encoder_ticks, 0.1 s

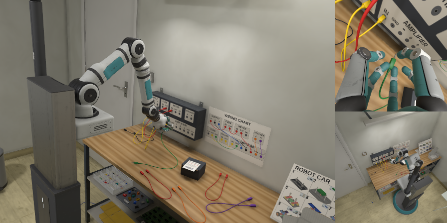R joints -3 49 114 -3 -30 107, 684 36 951, 72 6 -69, -11 -98 -19, 41, tips 0 -36 146, 34 -12 146, 21 30 146, 1 12 145, -7 -9 145. Torso joints 837. Base. Camera -544 -1134 1688, 68 65 -34, 71 -70 9
2018,2610,3351,2016,1707,3260,41,0,-36,146,34,-12,146,21,30,146,1,12,145,-7,-9,145,837,0,0,2048

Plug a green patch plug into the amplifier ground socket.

1990,2655,3269,2145,1751,3231,26,0,-36,146,35,-12,146,21,30,146,-2,0,140,-1,2,139,837,0,0,2048
